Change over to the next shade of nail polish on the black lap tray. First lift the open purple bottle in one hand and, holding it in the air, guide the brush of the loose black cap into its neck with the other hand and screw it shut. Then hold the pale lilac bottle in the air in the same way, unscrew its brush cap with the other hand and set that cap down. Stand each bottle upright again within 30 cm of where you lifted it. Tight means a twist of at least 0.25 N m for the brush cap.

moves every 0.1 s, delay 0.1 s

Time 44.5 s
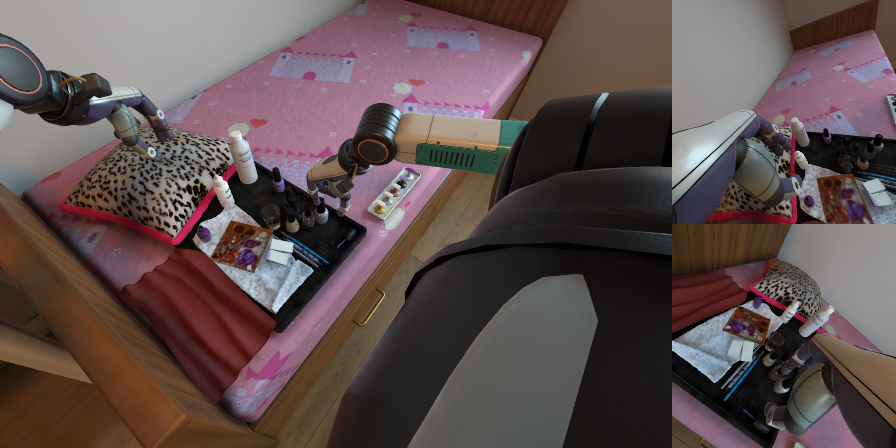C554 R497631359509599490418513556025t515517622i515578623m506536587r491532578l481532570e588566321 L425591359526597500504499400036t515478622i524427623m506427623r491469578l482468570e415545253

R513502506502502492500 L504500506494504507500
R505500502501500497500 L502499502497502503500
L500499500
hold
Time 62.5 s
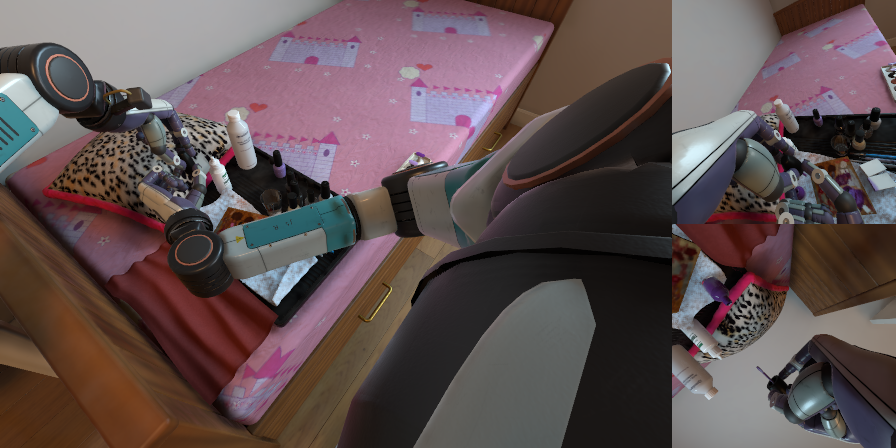C554 R434601353508494599402515509003t518532622i517568623m507533570r492529565l483531557e531590327 L432596357521598494500494400015t515470622i524439623m506441622r492472564l483469556e418543255

Rt498492501i499505500m500502512l500500506
Rt499497500i499500500m500501507r499501506l500501509
Rm499502505r500502505l500502507
Rm499501503r500501503l500502506
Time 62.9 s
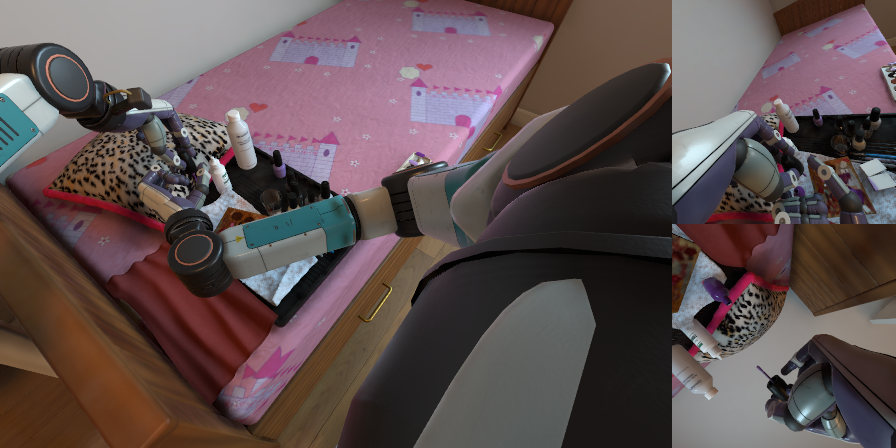C554 R434601354508494599402515509019t516521622i515576623m507534581r492530574l483531564e531590327 L432596357521598494500494400015t515470622i524439623m506441622r492472564l483469556e418543255

Rm500501503r500501503l500501502
Rm500501503l500500502
Rl500500502
Rm500501502
Rm500500501
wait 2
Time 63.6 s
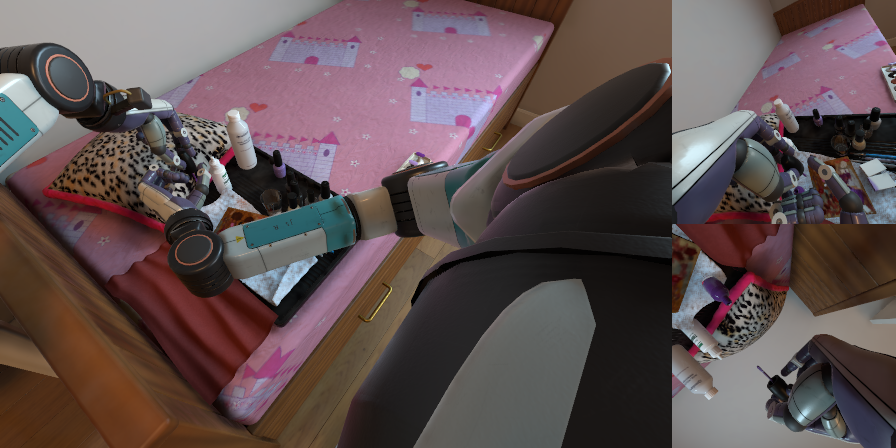C554 R434601353508494599402515509019t516522622i515574623m506536587r492531579l482532570e531590327 L432596357521598494500494400015t515470622i524439623m506441622r492472564l483469556e418543255

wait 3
R500499499
R499500495
R499500487
R499501481e494505495
R499500479e493505494
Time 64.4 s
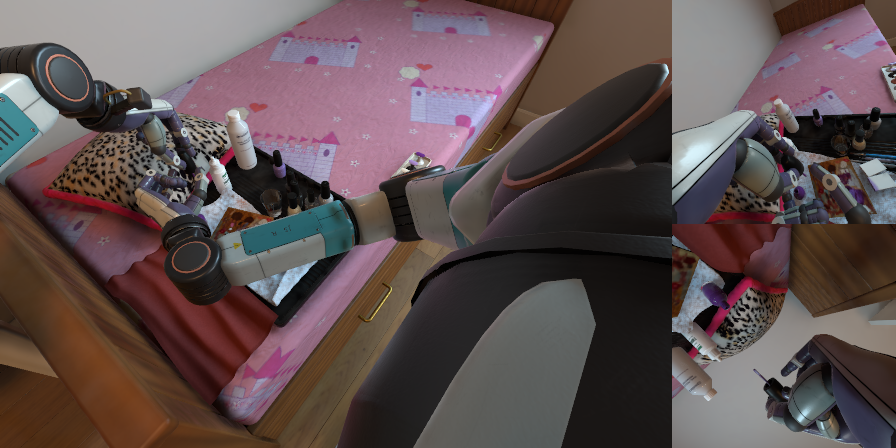C554 R433601350508495600402515509019t516522622i515574623m506536587r492531579l482532570e530591325 L432596357521598494500494400015t515470622i524439623m506441622r492472564l483469556e418543255

R498500480e493506492
R499501483 Lt501488496m500507497r499499499
R499500488
hold
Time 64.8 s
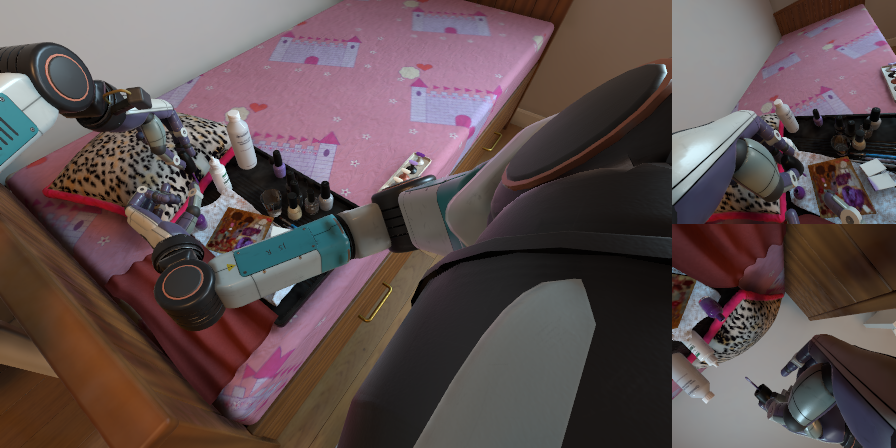C554 R433602342508494600402515509019t516521622i515574623m506536587r492531579l482532570e528593322 L432596357521598494500494400015t515470622i524439622m506441622r492471564l483469556e417543255

hold
hold
hold
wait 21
R504501501494502504500t499501500i500498500 L498497499503498500500
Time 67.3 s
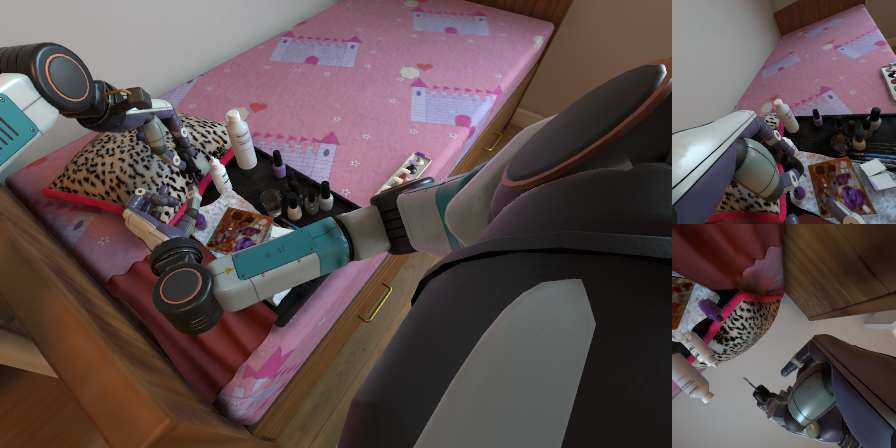C554 R432601341508494599402515509019t516521622i515574623m506536587r492531579l482532570e527594322 L432596357521598494500494400015t515471622i524440622m506441622r492471564l483469556e417543255

R508502502487505507500t499498500i500501500 L495494498505496500500e487498489
R509502501485505508500t499494500i500505500 L494494497506496499500e486498488
R509502502485505509500t500494500 L494493498507497499500
R510502503485506509500 L494493498507497499500
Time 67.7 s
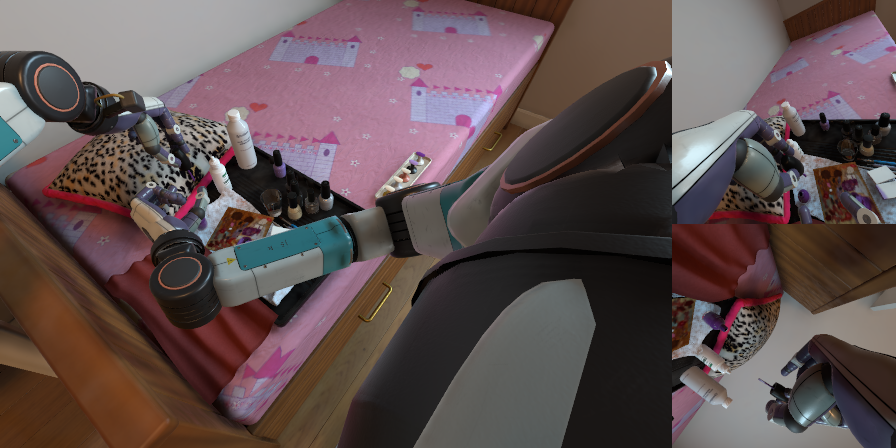C554 R436603342514514598401507513023t515519622i515576623m506536587r492531579l482532570e529594321 L430594357522598502504501400015t515471622i524440622m506441622r492471564l483469556e413543251

R510502503485505509500 L495494497506496499500
R509501503485505509500 L495494497506496499500
R510502503485505508500e508499500 L495494498506496499500
R510502503486505508500e508499501 L494494498506496499500
